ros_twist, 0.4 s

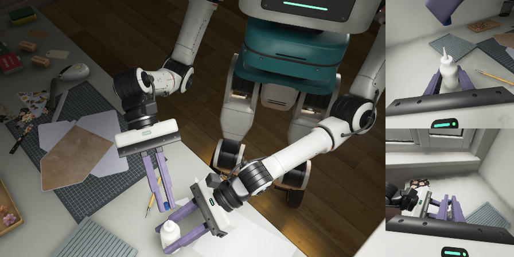R 626 -183 204, 64 49 -59, 60 -80 -1, 11. L 643 -188 52, 55 -65 -53, -77 -64 0, 44. Camera 929 -34 873, -60 -18 -78, -29 96 0

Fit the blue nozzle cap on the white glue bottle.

right_twist: {linear: {x: 0.019, y: 0.016, z: 0.000}, angular: {x: 0.00, y: 0.00, z: 0.00}}
right_gripper: {position: 0.000}
left_twist: {linear: {x: 0.000, y: 0.000, z: 0.000}, angular: {x: 0.00, y: 0.00, z: 0.00}}
left_gripper: {position: 0.041}
